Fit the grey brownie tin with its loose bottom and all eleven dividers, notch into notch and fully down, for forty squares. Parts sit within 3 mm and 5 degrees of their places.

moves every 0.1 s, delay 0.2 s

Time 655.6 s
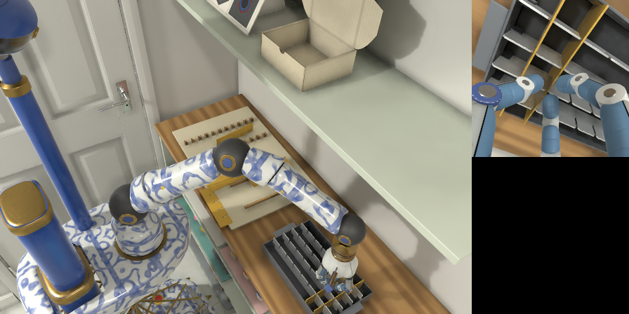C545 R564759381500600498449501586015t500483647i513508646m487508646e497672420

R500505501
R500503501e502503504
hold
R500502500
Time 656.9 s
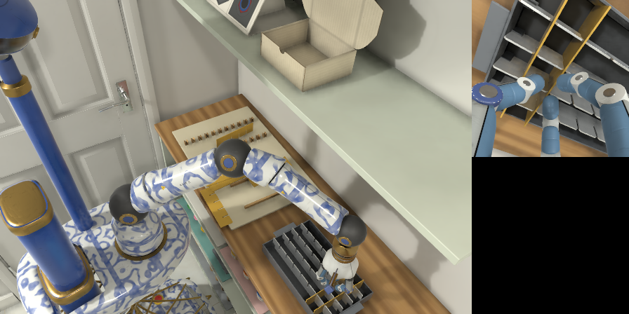C545 R564758382500600498449502586017t500484647i514508647m485509647e497673421

R479491548499500487500m501500500
R474497558499499484500e452457533
R472498562500499483500e449461527
R472500562502499482500e449466515
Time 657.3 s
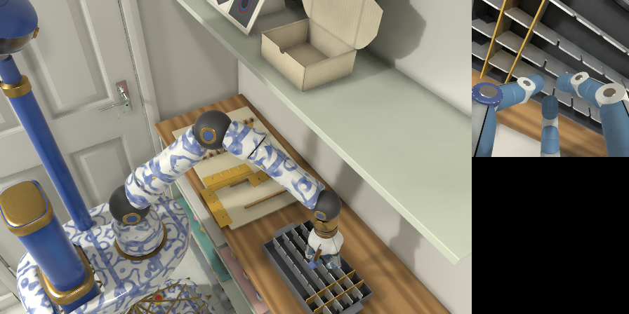C545 R558752398515599497450511586016t500484647i514508647m486508647e485658431

R472501562505499482500e453471503
R472501561507499484500e460476491
R472501561508498487500e469481480
R473500560508497491500e478487478
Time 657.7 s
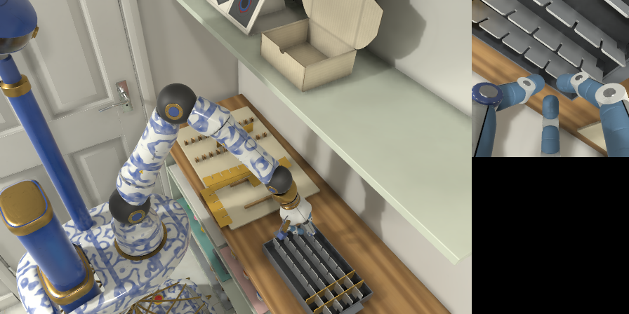C545 R548752424541591501452520586016t500484647i514508647m486508647e464643438

R475499561509497495500e485492485
R476499563509497499500
R476499563509496501500
R475499564509496503500
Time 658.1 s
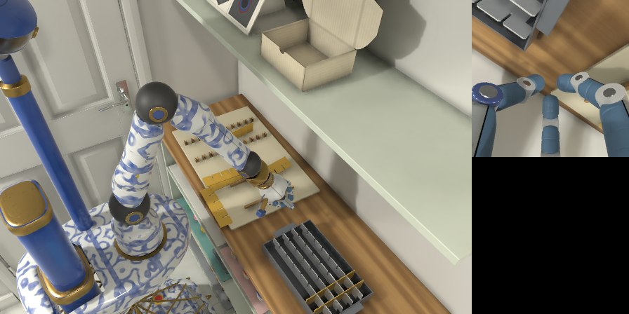C545 R537752450551585513452516586016t500484647i514508647m486508647e454637431

R475499563509496504500
R475499563507496506500
R476499563506497507500
R476499564503497510500
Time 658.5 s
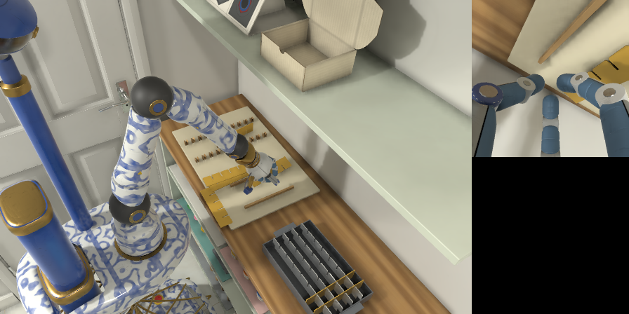C545 R527752476547585525447504585016t500484647i514508647m486508647e450637436

R477499563500497512500
R476499564496497514500
R476499564493498516500
R475499565490498516500
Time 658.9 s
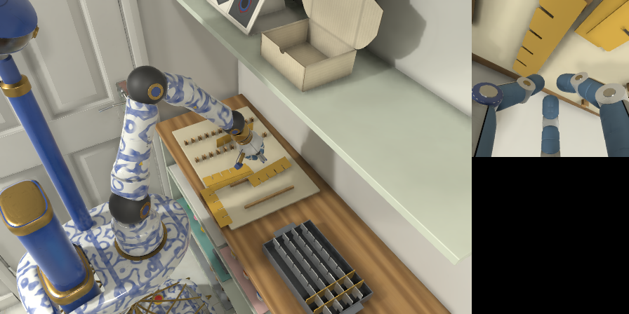C545 R517752502533590528444495583016t500484647i514508647m486508647e445640452

R476500565489498515500
R476500562488499514500
R478500557489499512500
R481503548491499509500
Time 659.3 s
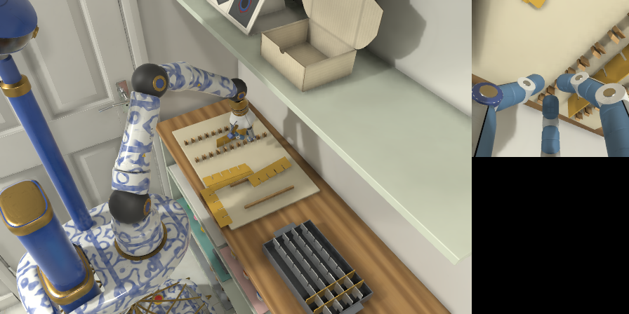C545 R507752528512598514444496583016t500484647i514508647m486508647e442651472

R486507538493499506500
R491511524496499504500
R496513511498500502500
R499509503500500501500
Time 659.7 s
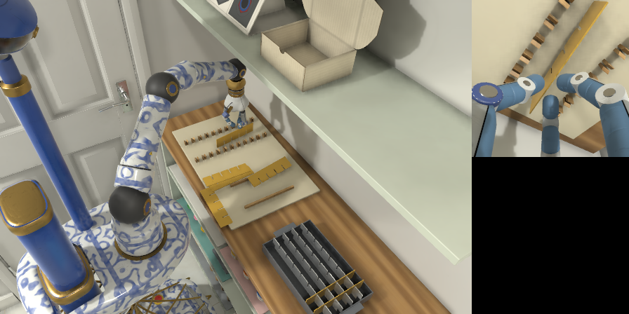C545 R500754546501600499444501583016t500484647i514508647m486508647e446668487

hold
R500500500
hold
hold
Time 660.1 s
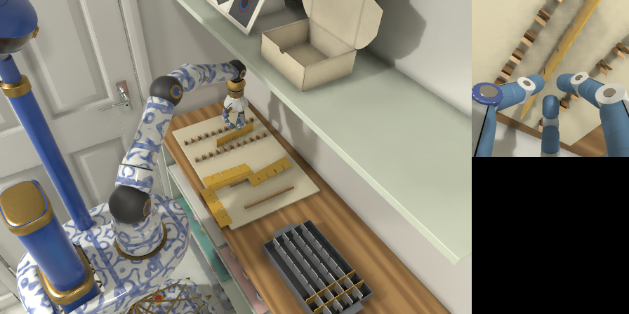C545 R499757548500600499444501583016t500484647i514508647m486508647e447673489

R497501499
R494503498499500500500
R494505498
R497508499
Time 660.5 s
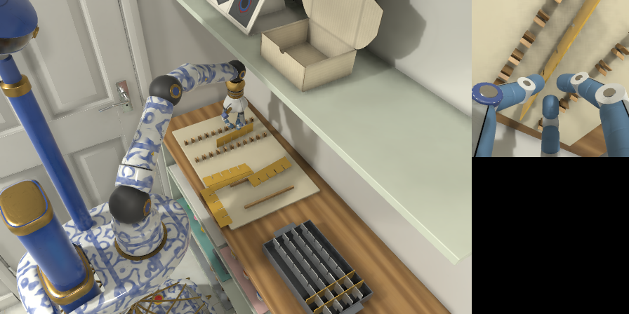C545 R498758547500600499444501583016t500484647i514508647m486508647e447672489

R500509499
R500510500
R500509500
R500508500
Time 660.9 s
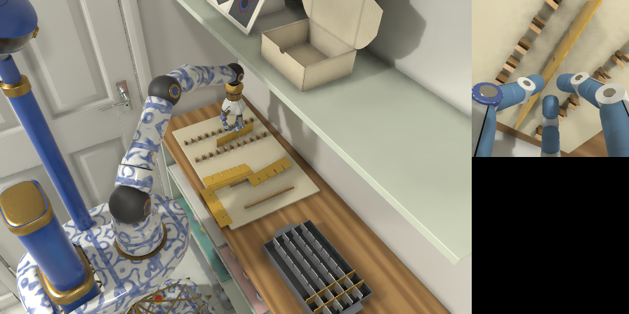C545 R497761547500600498444502582016t500484647i514508647m486508647e446672490

R500506499
R500506499e497503503
R500504500
hold
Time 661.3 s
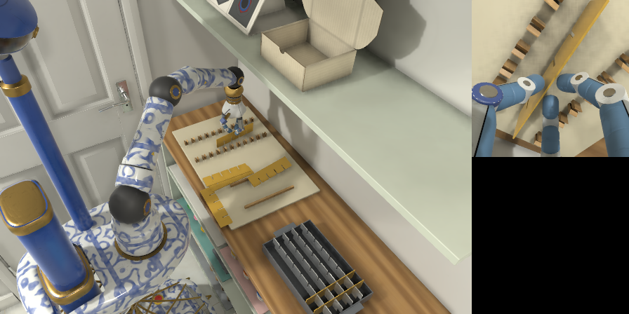C545 R497764547500600498443501582016t500484647i514508647m486508647e447674490

hold
Rt500502500i497498500m503498500
Rt500505500i495497500m505497500
Rt500505500i495497500
Rt500505500i494497499m505497499
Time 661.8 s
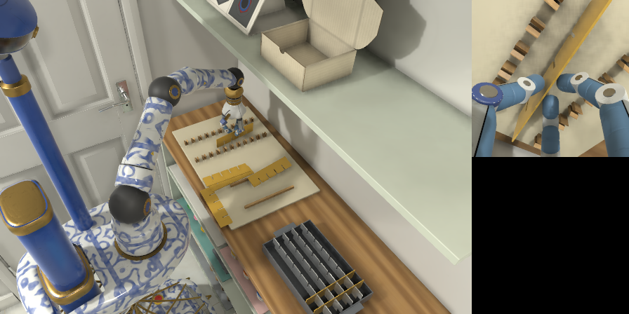C545 R497765547500600498443501582015t500485647i513508647m487508647e446675491

Rt500505500i494497499m505497499
Rt500500499m505497500
Rt500500499i496497499
Rt500507496i493495495m507495495
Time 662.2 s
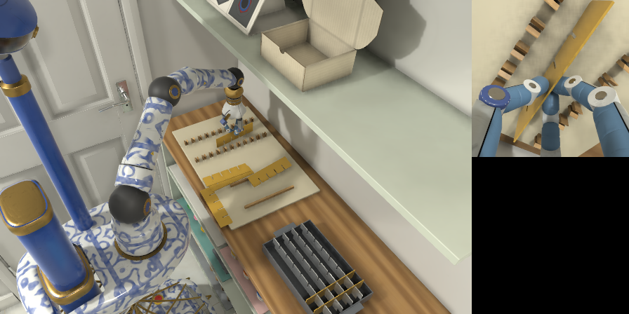C545 R497765547500600498443501582003t500490647i508505647m492505647e446674491

Rt500514493i486491489m514491489
Rt500519490i480488484m519489484
hold
Ri481489486m518489486
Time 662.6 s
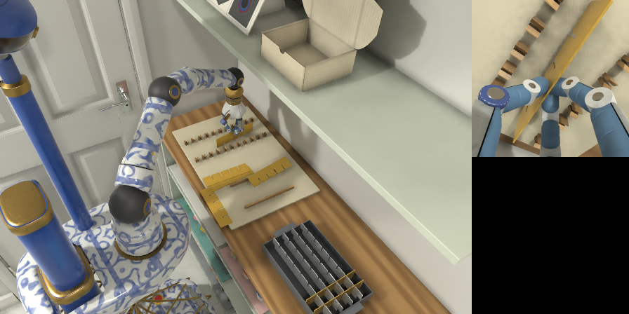C545 R497765547500600498443501582000t500490646i506504646m494504647e446675491

Rt500516491
hold
hold
R500493500
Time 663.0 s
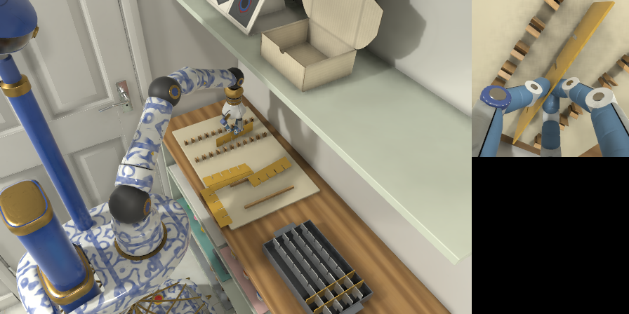C545 R497765547500600498443501582000t500492646i505504646m494504646e446675491

R500485500
R500474499
R501467497
R505461489
R510462476
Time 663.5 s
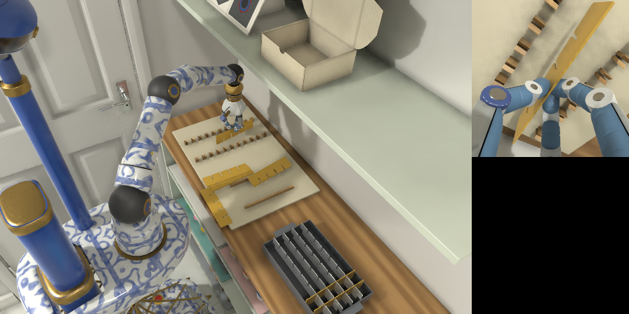C545 R497760547500600498443502582000t500492646i505504646m494504646e446672490

R517474458500501500500
R523489444e500472475
R526498437
R526500436499501500500
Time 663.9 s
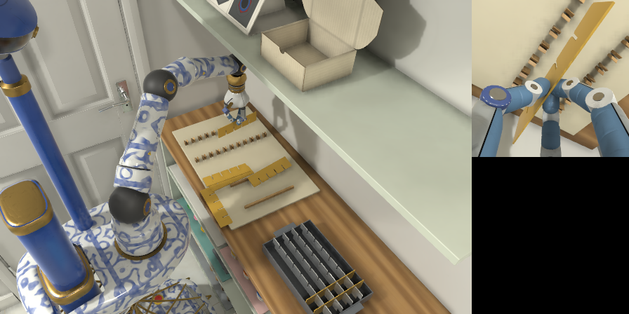C545 R501746537500600499444501583000t500492646i505504646m494504646e445662482

R526500436
R526500436499501500500
R526500436e509488478
R526499436499501500500e510490480
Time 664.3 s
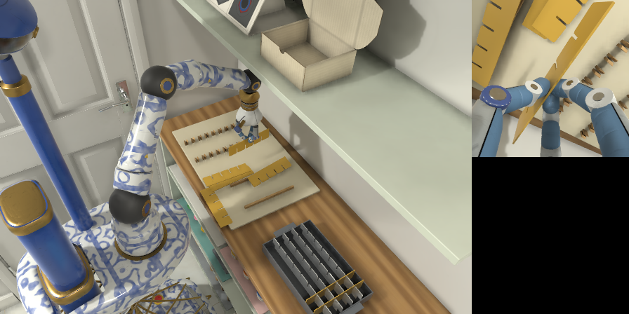C545 R510745514499600499445501583000t500492646i505504646m494504646e448652471

R526499437e512492481
R527500437499501500500e515494480
R526500436e516496481
R526499436499501499500e517498481
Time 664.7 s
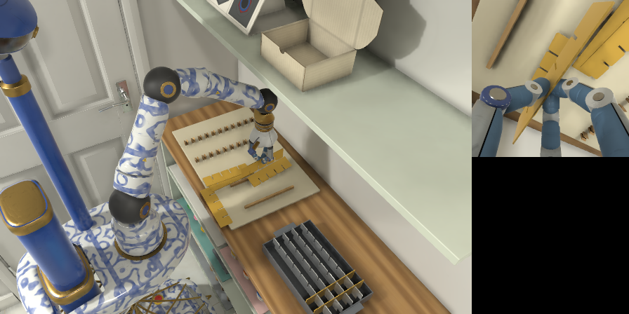C545 R522745485499600499446501584000t500492646i505504646m494504646e452647462

R526499436e518500482
R526500437500501500500e521503483
R526500437500502500500
R526500436
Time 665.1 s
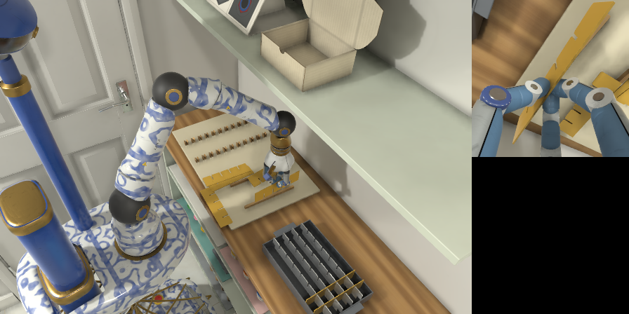C545 R532745458499600499447501585000t500492646i505504646m494504646e460646454

R526500436
R526500436499501500500
R526500437e528515479
R526499437499501499500e528517478
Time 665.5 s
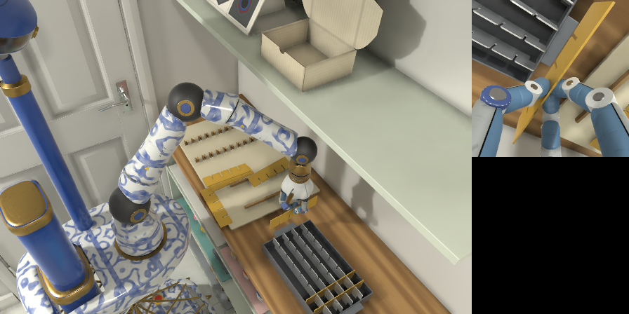C545 R541745435498600499448500585000t500492646i505504646m494504646e470649445

R524499440e527517475
R522501444e525518473
R518506455e522518477
R514511467
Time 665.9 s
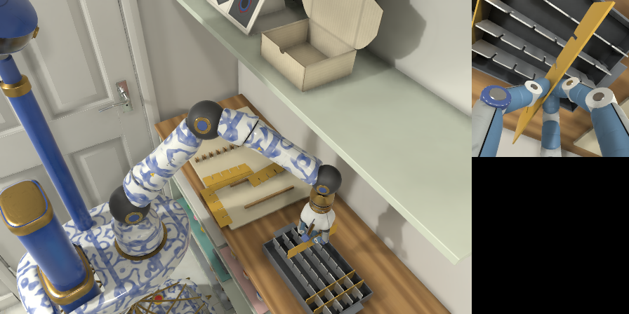C545 R553745406498600499449500586000t500492646i505504646m494504646e482656435

R508515482500501499500
R503516493
R500510499
R500503500499500500500
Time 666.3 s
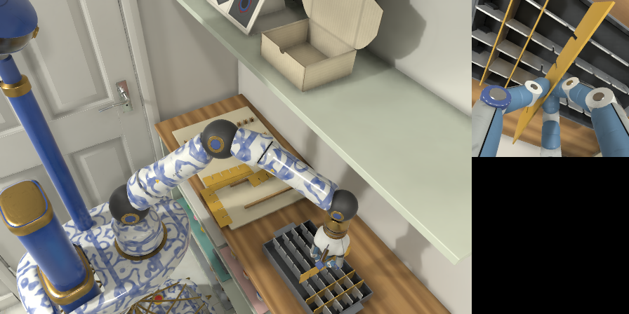C545 R559749391498600499450500586000t500492646i505504646m494504646e490663427

hold
hold
R499501501
R499503500500499501500
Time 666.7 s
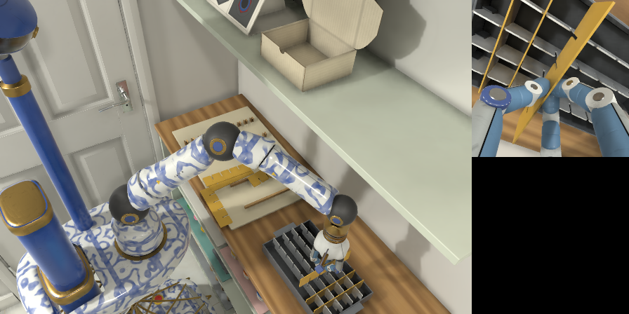C545 R559752391498600498450501587000t500492646i505504646m494504646e491664427

R500504500
R500504500
R499504500
R499505500
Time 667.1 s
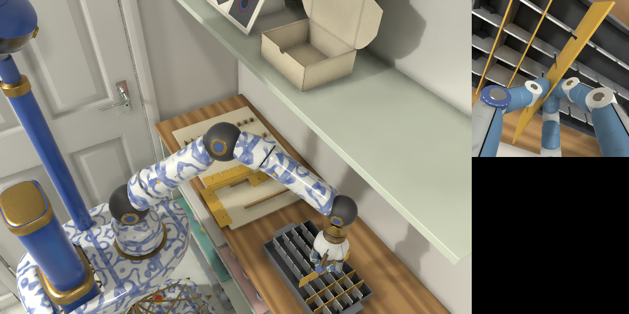C545 R559753391497600498449500586000t500492646i505504646m494504646e491664427

R500506499
R500506499
R500506500
R500507500
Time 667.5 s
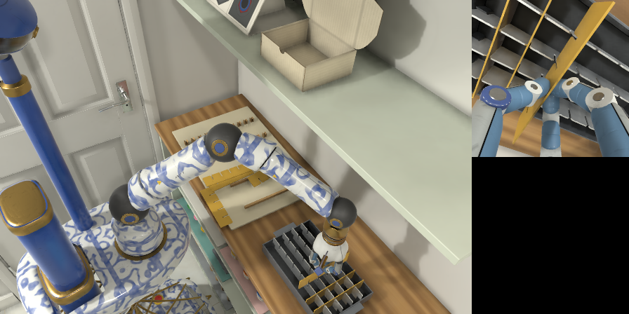C545 R559755391497600498449500586000t500492646i505504646m494504646e492665427

R500510500
R500512500
R500513500
R499512500
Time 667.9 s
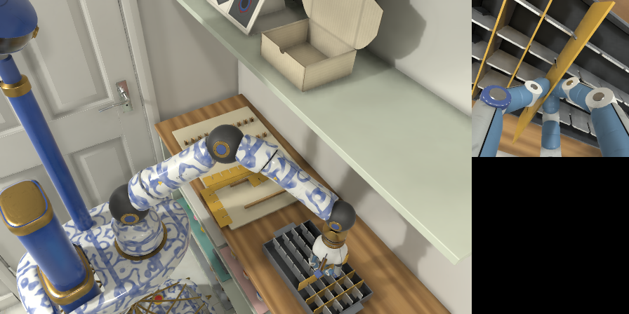C545 R559759391497600498449500586000t500492646i505504646m494504646e493666427

R499509500
R500505500
R500502500
hold
